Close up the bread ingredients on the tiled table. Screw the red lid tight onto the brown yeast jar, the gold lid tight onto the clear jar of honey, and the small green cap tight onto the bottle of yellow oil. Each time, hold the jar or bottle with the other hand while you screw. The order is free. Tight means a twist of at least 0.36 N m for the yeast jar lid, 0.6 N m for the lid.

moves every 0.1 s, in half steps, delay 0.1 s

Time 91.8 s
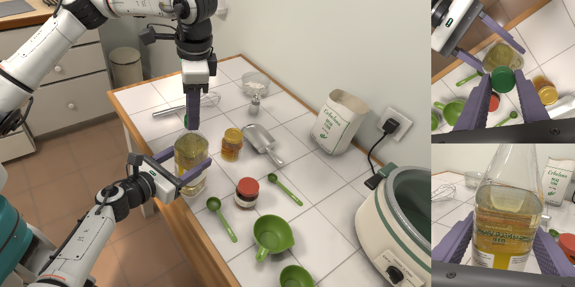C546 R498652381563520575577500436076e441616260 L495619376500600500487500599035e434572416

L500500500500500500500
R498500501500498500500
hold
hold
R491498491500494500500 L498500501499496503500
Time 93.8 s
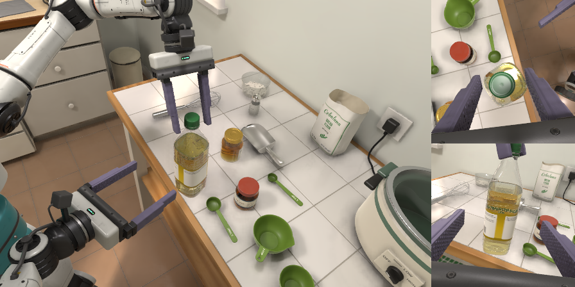C546 R474642350560520578579500439116e439605227 L495622374522591465415501448066e418583432

L507502505488434490460
L504500504494454492460
L504500503498474496500
L503500501499490498460
L500502500500498500490
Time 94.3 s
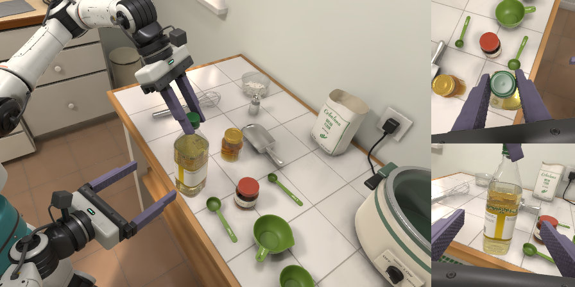C546 R474642350560520577579500439116e439605227 L497623375546585476453500412036e412590437

L501502502500500500490
L501502502500500500490
hold
hold
hold
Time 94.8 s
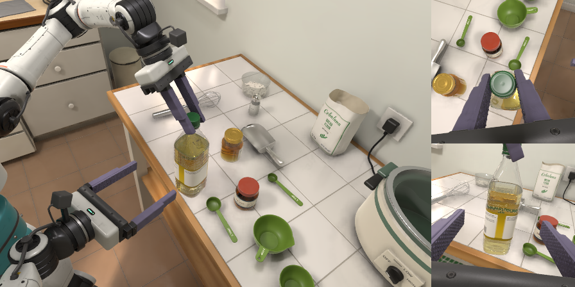C546 R474642350560520577579500439116e439605227 L497623375547585476454500411035e412590437

L500502500
hold
hold
L499488503
L499472507501502502500
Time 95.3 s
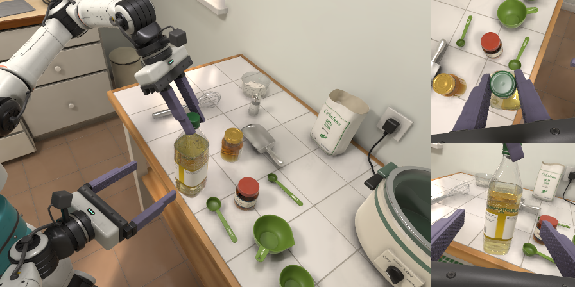C546 R474642350560520577579500439116e439605227 L497623375547585476454500411035e412590437

L500456527
L496452551499504498500
L489464581499506498500
L490482601499506498500
L494494608502506499500
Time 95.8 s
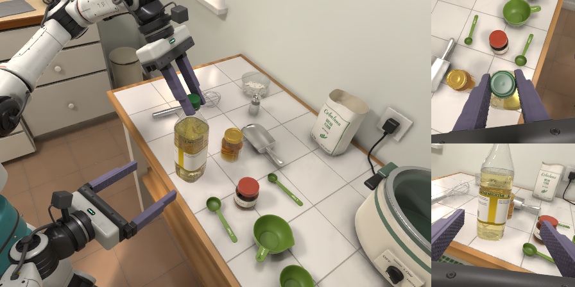C546 R474642350560520578579500439116e439605227 L496615386545585474451499413035e410593438

L501496609502508499500
L512494608503508501500
L522494607502506499500
L534494604502506499500
L543492599502506499500
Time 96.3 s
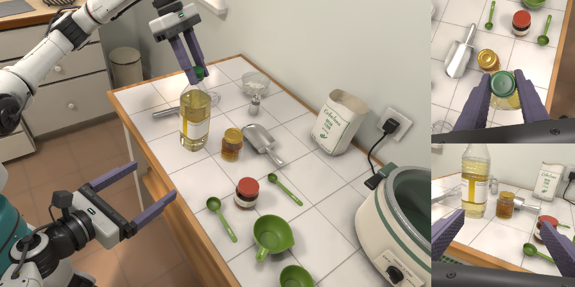C546 R474642351560520578579500439116e439605227 L498615415543586470444499417035e409601440

L548492592502506499500e531436473
L549494585502506499500
L545508567503506496500
L537520551
L521526530
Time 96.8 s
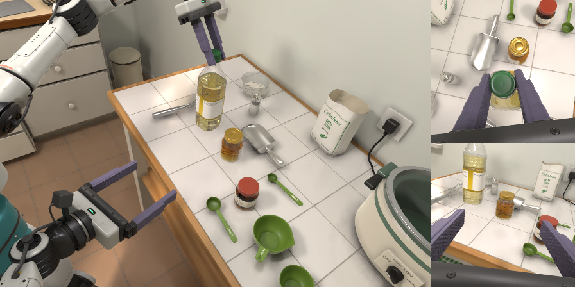C546 R474642351560520577579500439116e439605227 L509616438540586467439498421035e419586433

L507524510
L499514498500502500500
hold
hold
hold
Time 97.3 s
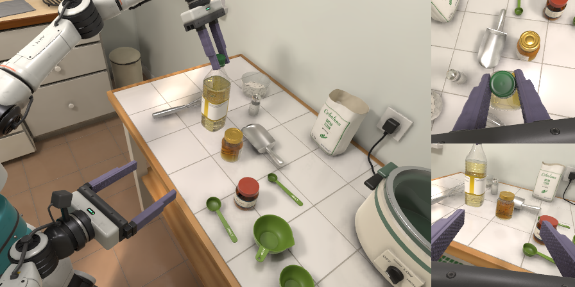C546 R474642350560520577579500439116e439605227 L513623443541585468438500421035e422587432

L498496501500500500500
hold
hold
hold
hold
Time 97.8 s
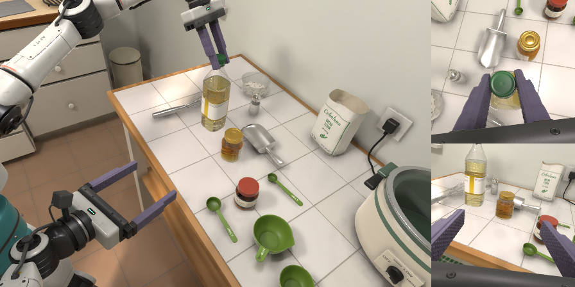C546 R474642351560520577579500439116e439605227 L513623444541585468438500421035e422587432

L498494501
hold
hold
hold
L499498498500500500531
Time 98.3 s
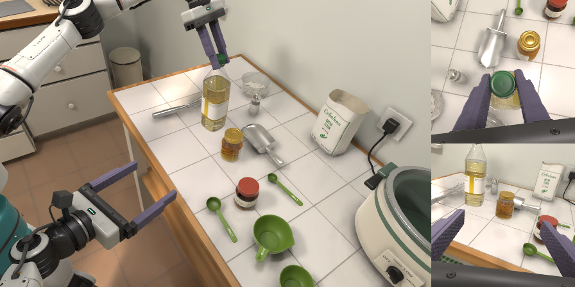C546 R474642351560520577579500439116e439605227 L513623444541585468438500421035e422587432

hold
hold
hold
hold
hold
